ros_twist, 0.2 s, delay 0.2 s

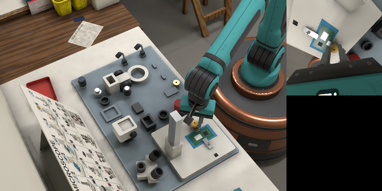R 654 222 56, 0 0 -100, 71 -71 0, 25. Camera 1164 743 1183, -30 -51 -80, -85 53 -2

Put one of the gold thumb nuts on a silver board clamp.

twist: {linear: {x: 0.000, y: 0.000, z: 0.000}, angular: {x: -0.02, y: 0.00, z: 0.00}}
gripper: {position: 0.040}
